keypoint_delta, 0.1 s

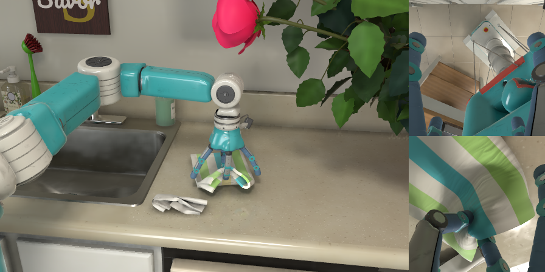R 52 526 913, 0 100 -2, 9 -2 -100, 3, tips 0 -13 123, 78 0 121, 0 3 125, -78 0 121. L -650 251 694, 0 100 0, 80 0 60, 126, tips 0 73 123, 73 0 123, 0 -73 123, -73 0 123. Camera 578, 0 42 91, 100 0 0

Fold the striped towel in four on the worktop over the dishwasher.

R496479540504500465503495474t500524483i498500501m500462465r501500501 L500500500
